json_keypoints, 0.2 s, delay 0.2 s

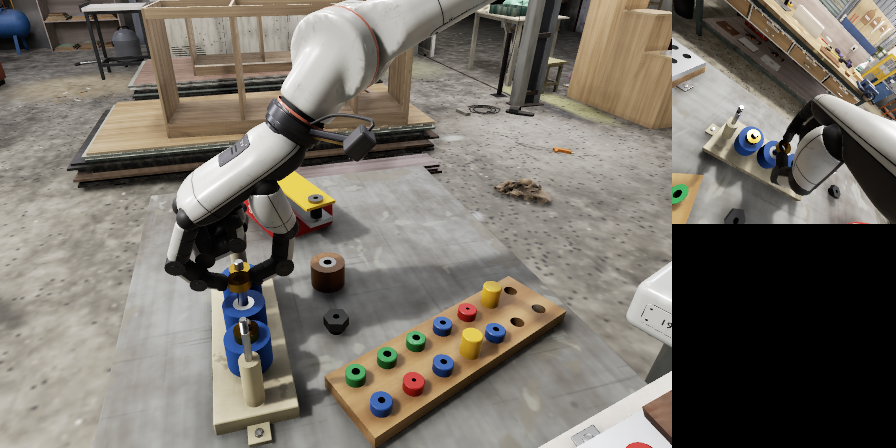R 677 -350 944, 0 0 -100, 94 -34 0, 11, tips 24 44 154, 25 88 156, 9 64 89, -15 61 80, -31 59 72. Base. Camera 815 68 1284, -48 -71 -52, -83 56 -1
{"arm": {"points": [677.0, -349.5, 1063.9, 662.6, -344.9, 943.9, 691.6, -355.2, 943.9], "thumb": [24.3, 43.9, 154.1], "index": [24.9, 88.4, 156.0], "middle": [9.0, 63.6, 88.9], "ring": [-14.7, 60.9, 79.5], "little": [-31.2, 59.1, 72.2]}, "base": [0.0, 0.0, 0.000]}

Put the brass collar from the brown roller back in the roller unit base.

{"arm": {"points": [677.1, -350.1, 1056.0, 667.8, -347.2, 936.0, 686.7, -353.9, 936.0], "thumb": [25.2, 48.4, 152.8], "index": [25.5, 83.5, 154.0], "middle": [8.9, 63.6, 88.7], "ring": [-15.0, 61.4, 79.2], "little": [-30.5, 59.1, 72.2]}, "base": [0.1, -0.1, 0.000]}
